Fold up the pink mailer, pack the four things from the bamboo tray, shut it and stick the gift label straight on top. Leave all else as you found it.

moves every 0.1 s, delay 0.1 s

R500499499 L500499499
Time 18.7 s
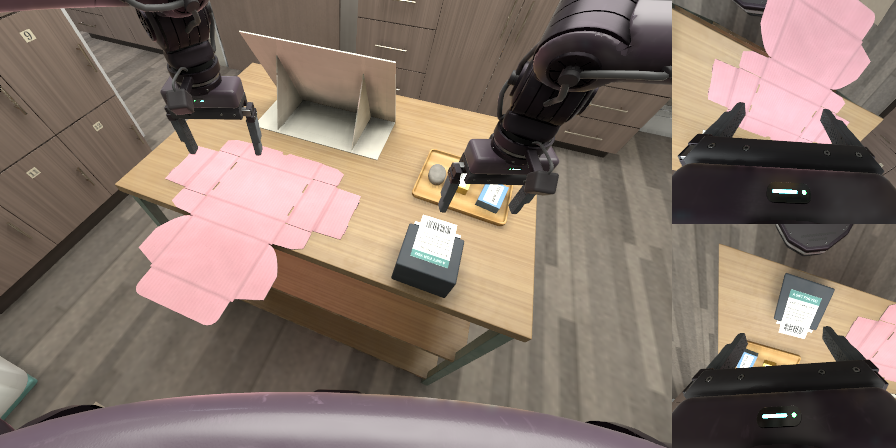C555 R561603328500600500400500503110e608514273 L450595356500600500400500503110e414511291

R500497499 L500497499
R500493499e498494503 L500493498e502495502
R499487498e498487503 L500486498e502487502
R499481498e498481503 L499480499e503482502
R500476498e498478502 L499476499e503480502
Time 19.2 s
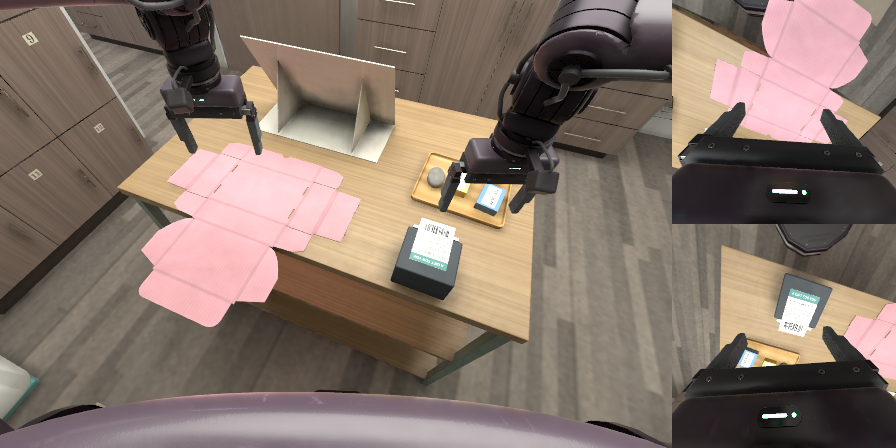C555 R561603328500600500400500503110e608515272 L450595356500600500400500503110e414512291

R500473499e498477501 L500474498e503479502
R500476499e498478502 L500476498e503479502
R500477499e498479503 L500478499e503480502
R500478499e498479503 L499479499e503480503
R499479499e498479503 L499479499e503480503
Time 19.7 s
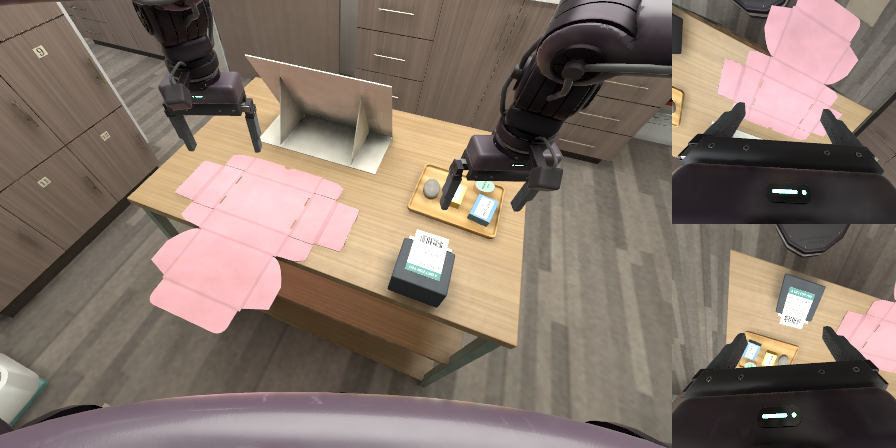C555 R562601328500600500400500503110e608515272 L450593356500600500400500503110e414511291

R499479498e498479503 L500478498e503480502
R500479498e498479502 L500479498e503480502
R500479499e498479502 L500479498e503481502
R500479499e498480503 L500480499e503482503
R499479499e498480503 L499479499e503481503
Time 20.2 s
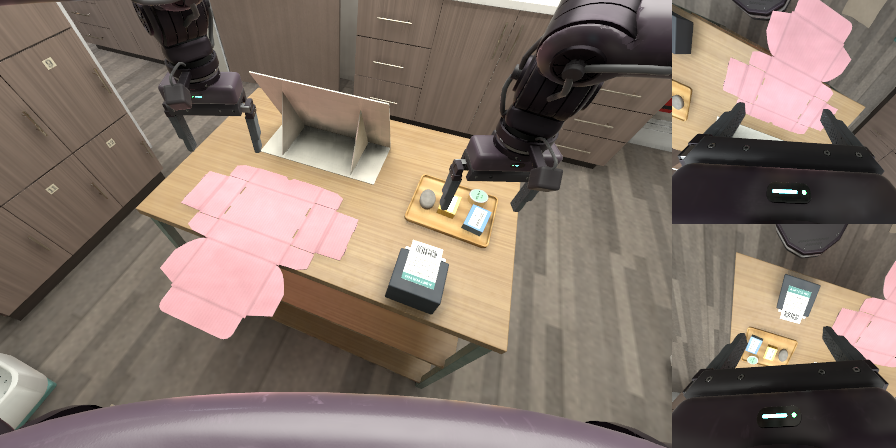C555 R561601328500600500400500503110e608514272 L450593356500600500400500503110e414511291

R499479499e498480503 L499479499e503480502
R500482499e498481504 L500482498e502482503
R500489498e498485504 L500489498e502486504
R500496498
hold
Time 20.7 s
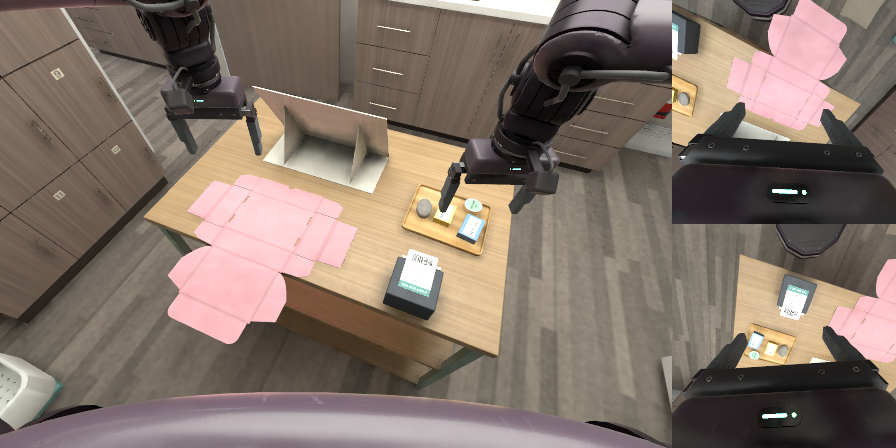C555 R561603328500600500400500503110e608514272 L450595356500600500400500503110e414511291

hold
hold
hold
hold
B501504498
B503511494
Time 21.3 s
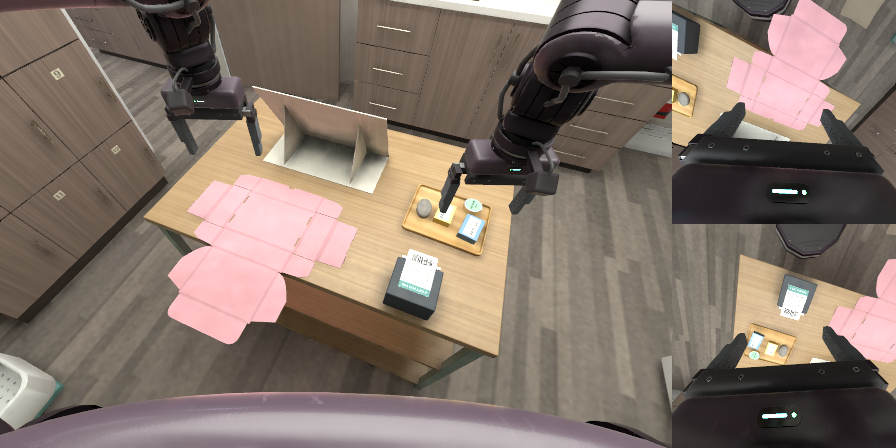C555 R561603328500600500400500503110e608514272 L450595356500600500400500503110e414511291

L498499499 B505520490
B506528487
B508535483
R496498499 B510541480
B512547477
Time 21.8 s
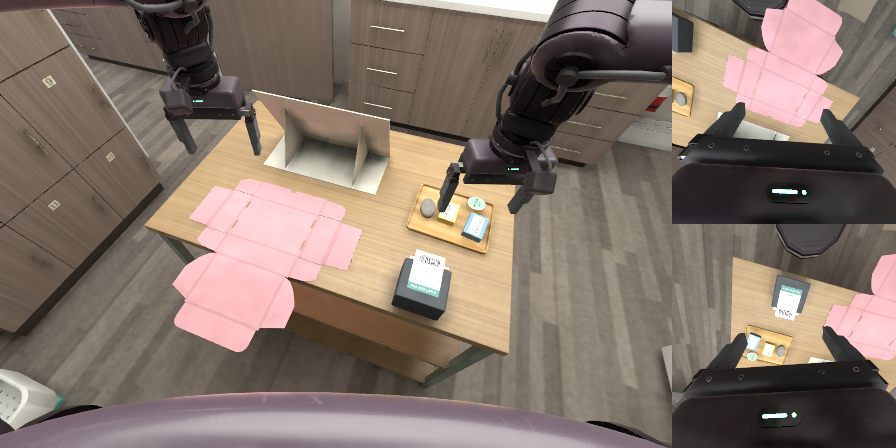C555 R561603328500600500400500503110e606514273 L449595356500600500400500503110e412511291

B513551474
B514555472
B515558471
B515561470
B515562469
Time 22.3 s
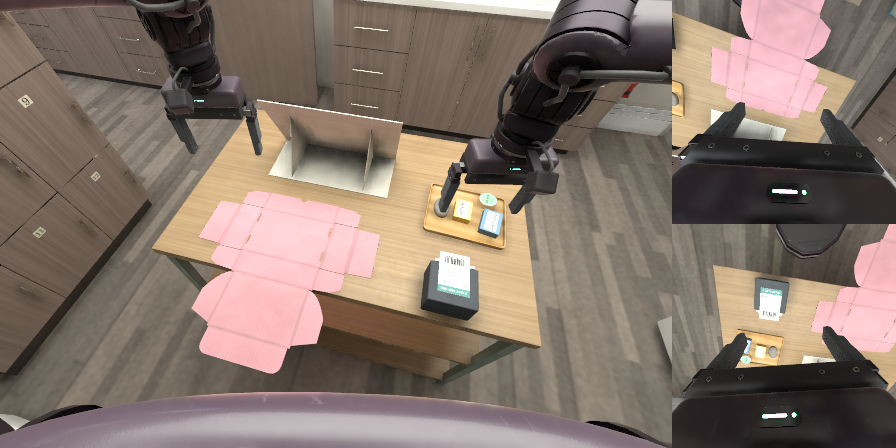C555 R561603328500600500400500503110e607514273 L450595356500600500400500503110e413511291

B516562469
B516560470
B515558471
B513555472
B512552474
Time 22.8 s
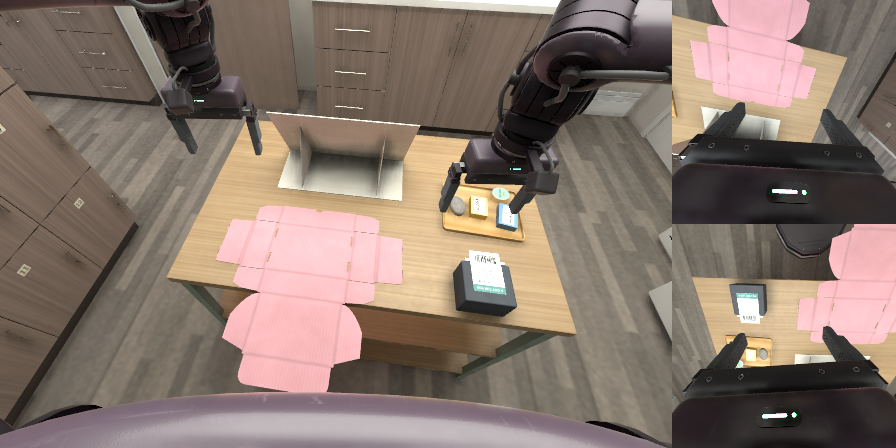C555 R562603328500600500400500503110e609514272 L450595356500600500400500503110e414511291

B511546477
B510540480
B508534483
B507527487
B505519491
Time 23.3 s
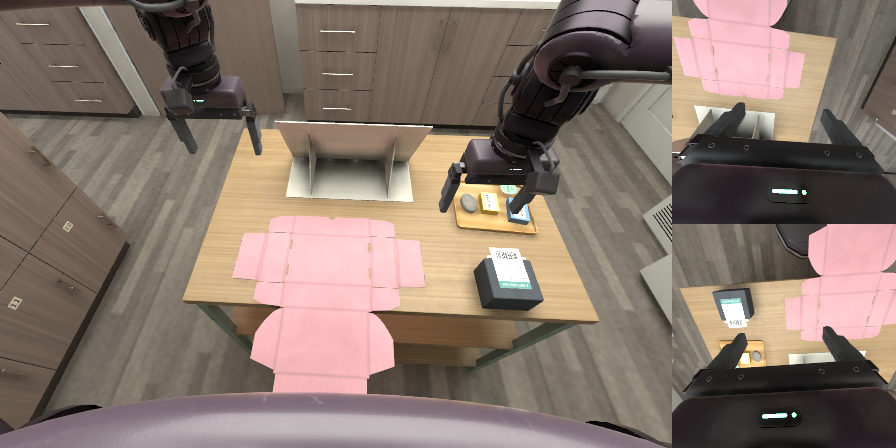C555 R562603328500600500400500503110e609514272 L450595356500600500400500503110e415511291

B503511494
hold
hold
hold
hold
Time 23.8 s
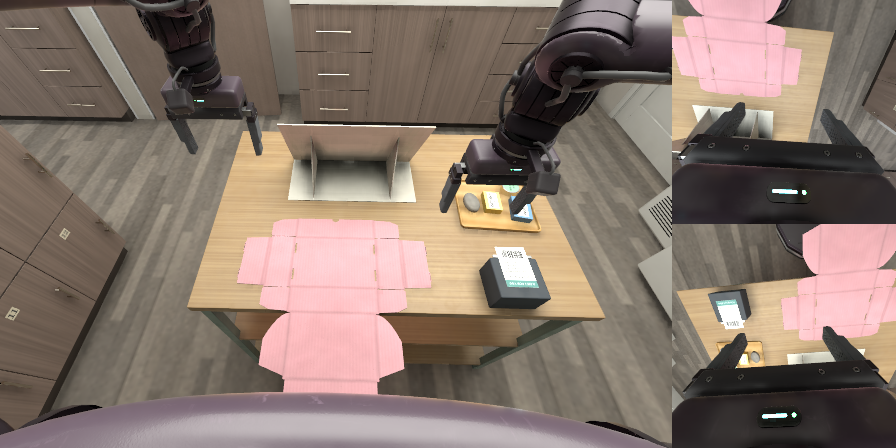C555 R562603328500600500400500503110e609514272 L450595356500600500400500503110e414510291

hold
hold
hold
hold
hold
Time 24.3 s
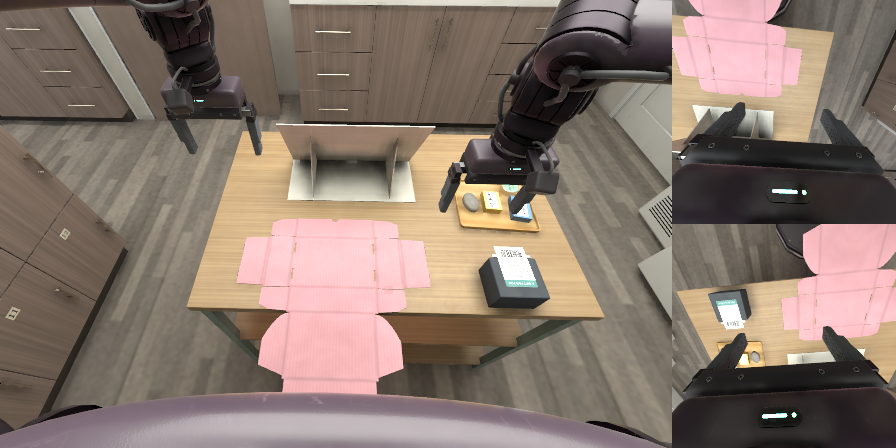C555 R562603328500600500400500503110e608514272 L450595356500600500400500503110e414511291

hold
hold
L500501499
L502503499500501500500
L504506500501503500500
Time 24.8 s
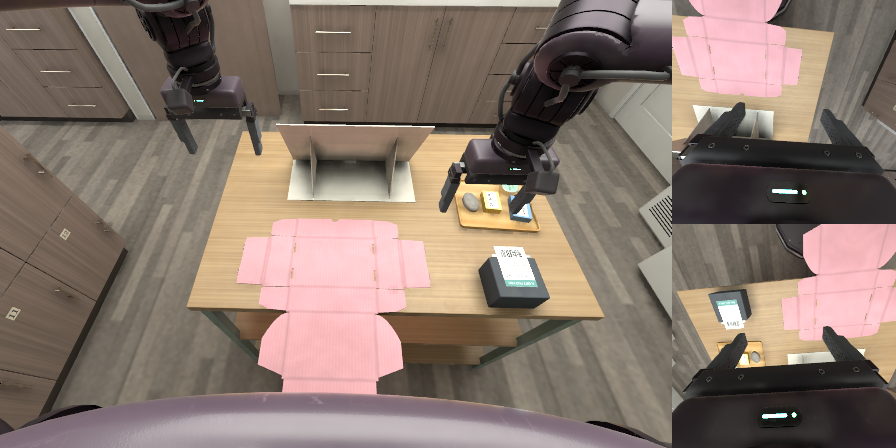C555 R562603328500600500400500503110e608514272 L450595356500600500400500503110e414511291

L506509501502504499500e501509507
L509512501502505499500e499514509
L511515501502506499500e500515510
L513517501502507499500e501516510
L515519502503508498500e500519510
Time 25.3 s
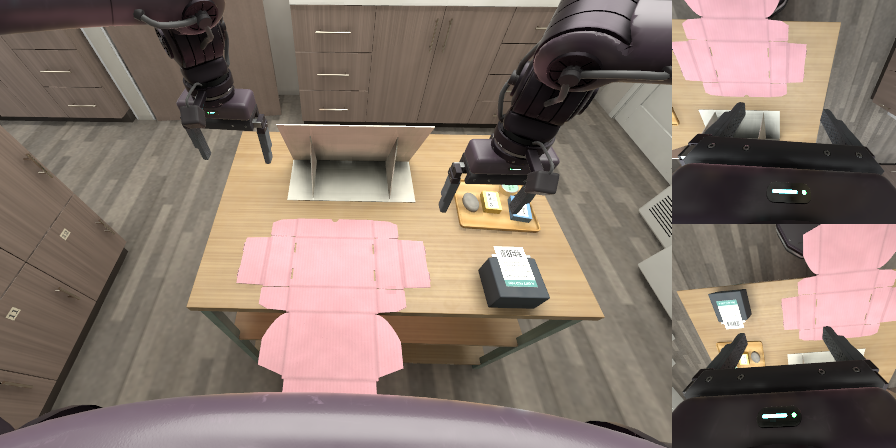C555 R561603328500600500400500503110e608514272 L454601357501600502401501511110e413516294

L517521502504508498500e499521510
L518522503505509498500e499524511
L520522503506509497500e497527510
L521523503506509496500e497529509
L521523503507508496500e497531508
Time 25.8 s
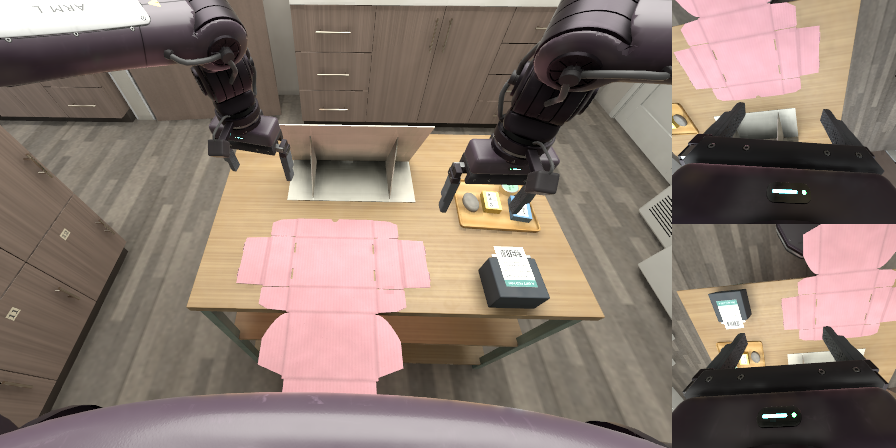C555 R561603328500600500400500503110e608514272 L464613359506599510404503528110e411527299

L522522503508507496500e495534506
L523520504508507495500e496535505
L523519504509507495500e496537503
L523518505510507494500e496538501
Re498502503 L523516506510506493500e496538498
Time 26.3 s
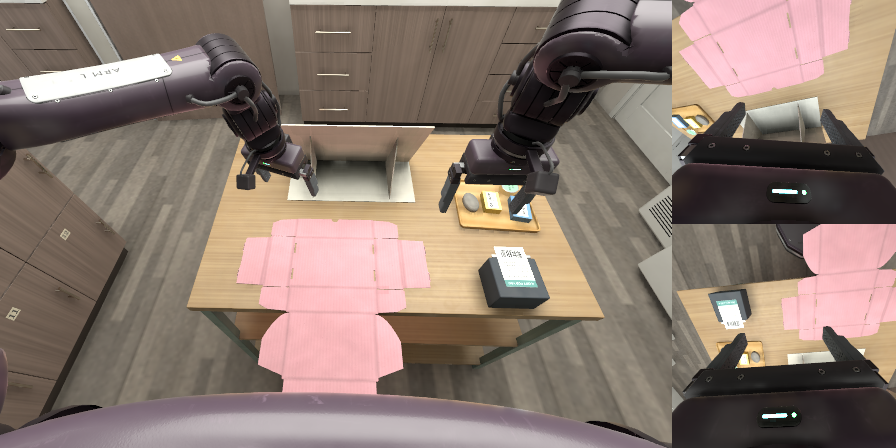C555 R561603328500600500400500503110e608514272 L477626362516596522409506542110e408546301

L523513507511505493500e497540496
L522510507512505493500e498539494
L520508508512504494500e498541491
L516506509513502494500e498540488
L510506510512499495500e498538486
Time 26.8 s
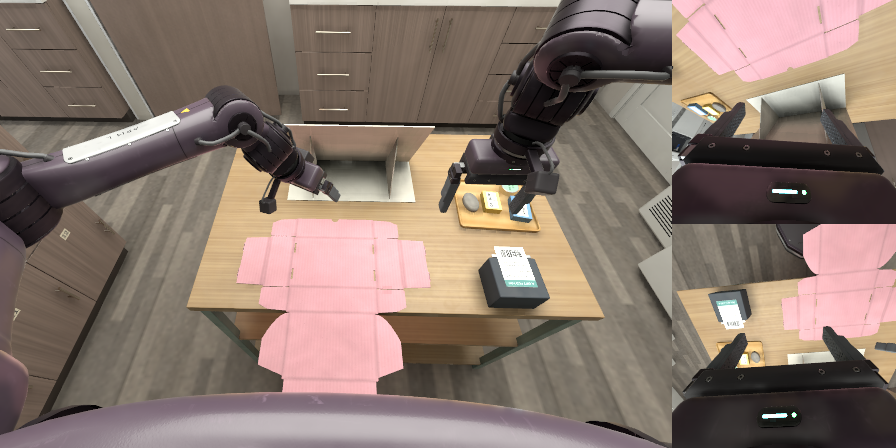C555 R562603328500600500400500503110e608514272 L490632367531587539415506552110e406567298

L501505511512497496500e498538483
L494506510511496498500e498538479
L488507509510494500500e500536478
L487506506508493501500e502535477
L489505501507493501500e506535476
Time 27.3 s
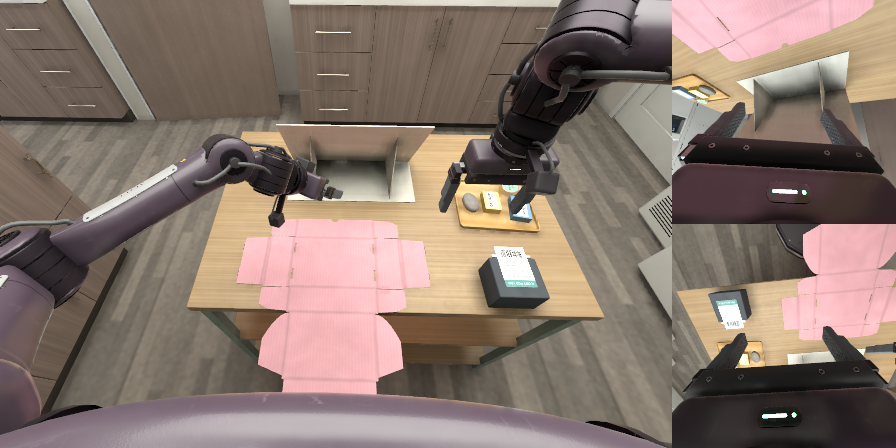C555 R561603328500600500400500503110e608514272 L489636373532575558412500548110e405588288

L493502497506494501500e510535474
L497500492504495501500e514535474
L501498489503496500500e519534473
L501496487501495499500e523532471
L497496485500495499500e526529470
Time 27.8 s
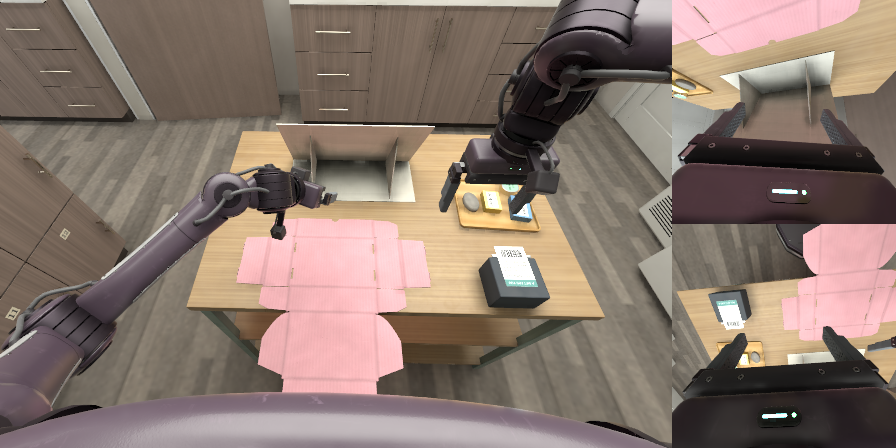C555 R562603328500600500400500503110e608514272 L486637371524570567408495538110e410607273

L492498484498494499500e526527468
L485502482496493499500e527524467
L478506481495493500500e526519466
L472511479493492501500e524515466
L469515476492492501500e523512467
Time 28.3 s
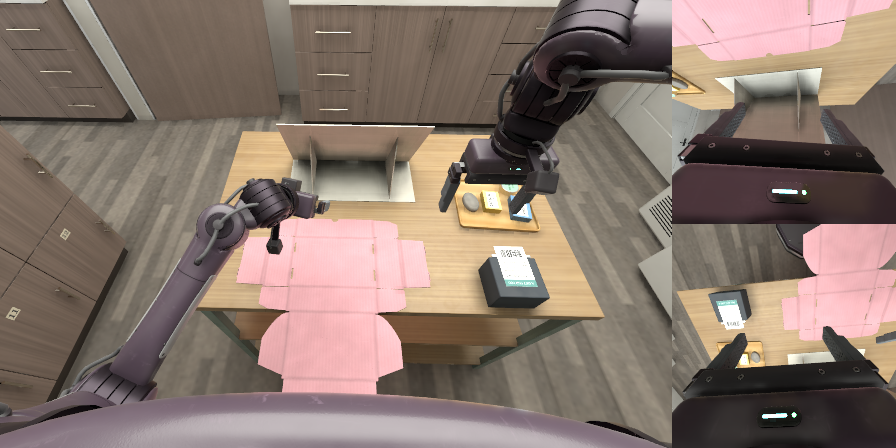C555 R561603328500600500400500503110e608514273 L480638362517574565404498527110e424621254

L467517473491492501500e521509468
L467519471490493501500e520506471
L468519470490493501500e518503474
L470519470490494501500e516501476
L472518470491495501500e514499478
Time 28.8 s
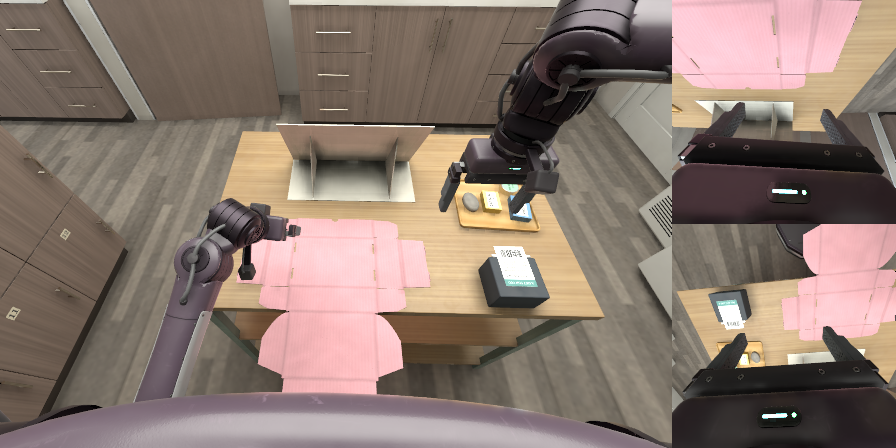C555 R561603328500600500400500503110e608514273 L462648348507585553401500513110e436626235

L475516471491495501500e511499481
L479514473492496501500e509499485
L482512476493497501500e508499487
L485509480494497501500
L489506484496498500500
